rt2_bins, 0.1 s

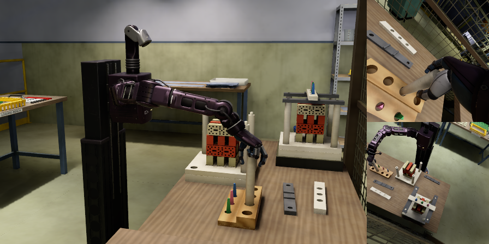R 638 -382 191, 0 0 -100, 100 0 0, 46, tips 13 10 105, 20 69 106, 6 69 105, -8 33 55, -18 32 50. Base. Camera 750 -1594 586, -27 94 -21, 96 28 0

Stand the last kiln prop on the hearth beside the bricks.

0 128 128 127 128 128 128 107 128 128 128 128 128 128 128 128 128 128 128 128 128 128 128 128 128 128
